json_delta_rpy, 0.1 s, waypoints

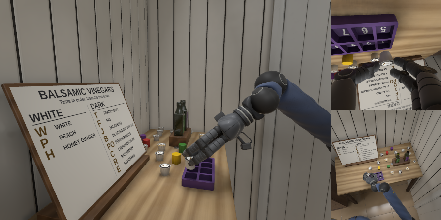R 667 -10 921, 56 53 -64, -52 82 22, 28, tips 0 -26 176, 15 28 178, -15 21 177. Base. Camera 336 425 1145, 71 -69 -15, -70 -72 0

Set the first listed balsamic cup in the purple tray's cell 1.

{"arm": {"position": {"x": -1.4, "y": 1.4, "z": 0.0}, "rotation": {"roll": 0.2, "pitch": 0.1, "yaw": 0.0}, "grip": 0.09, "thumb": {"thumb_x": 0.0, "thumb_y": 4.5, "thumb_z": -1.9}, "index": {"index_x": 0.0, "index_y": -7.1, "index_z": -2.0}, "middle": {"middle_x": 0.0, "middle_y": 0.8, "middle_z": -0.1}}, "base": {"forward": -0.4, "left": 0.6, "turn_left": 0.0}}
